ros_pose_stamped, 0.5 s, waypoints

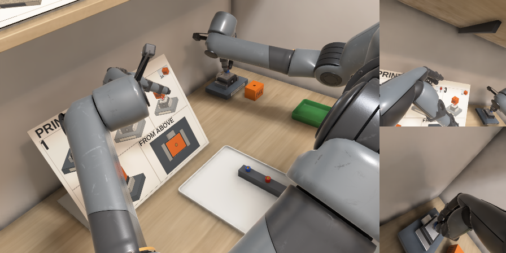R 665 -375 95, 0 -1 -100, 35 -94 0, 5, tips 18 35 123, 24 57 124, 6 56 125, -13 40 61. L 558 106 308, 16 -81 -56, -99 -16 -5, 96, tips 17 13 122, 29 -106 123, 6 -107 125, -18 -107 121. Base. Camera 56 504 684, 53 -57 -63, -77 -63 -7
right_pose: {position: {x: 0.6650, y: -0.3751, z: 0.0948}, orientation: {x: 0.984, y: 0.178, z: -0.003, w: 0.002}}
right_gripper: {position: 0.0047}
right_thumb: {thumb_x: 0.0179, thumb_y: 0.0350, thumb_z: 0.1233}
right_index: {index_x: 0.0244, index_y: 0.0565, index_z: 0.1245}
right_middle: {middle_x: 0.0056, middle_y: 0.0560, middle_z: 0.1251}
right_ring: {ring_x: -0.0132, ring_y: 0.0403, ring_z: 0.0614}
left_pose: {position: {x: 0.5576, y: 0.1062, z: 0.3078}, orientation: {x: 0.665, y: -0.580, z: 0.371, w: 0.288}}
left_gripper: {position: 0.0960}
left_thumb: {thumb_x: 0.0168, thumb_y: 0.0127, thumb_z: 0.1220}
left_index: {index_x: 0.0291, index_y: -0.1060, index_z: 0.1235}
left_middle: {middle_x: 0.0056, middle_y: -0.1069, middle_z: 0.1246}
left_ring: {ring_x: -0.0180, ring_y: -0.1070, ring_z: 0.1210}
base: {forward: 0.0000, left: 0.0000, turn_left: 0.000}

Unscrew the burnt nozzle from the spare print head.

right_pose: {position: {x: 0.6646, y: -0.3733, z: 0.0955}, orientation: {x: 0.819, y: 0.574, z: 0.001, w: -0.004}}
right_gripper: {position: 0.0000}
right_thumb: {thumb_x: 0.0173, thumb_y: 0.0569, thumb_z: 0.1143}
right_index: {index_x: 0.0235, index_y: 0.0440, index_z: 0.1190}
right_middle: {middle_x: 0.0056, middle_y: 0.0440, middle_z: 0.1186}
right_ring: {ring_x: -0.0133, ring_y: 0.0413, ring_z: 0.0576}
left_pose: {position: {x: 0.5574, y: 0.1062, z: 0.3080}, orientation: {x: 0.665, y: -0.580, z: 0.371, w: 0.288}}
base: {forward: 0.0000, left: 0.0000, turn_left: -0.001}
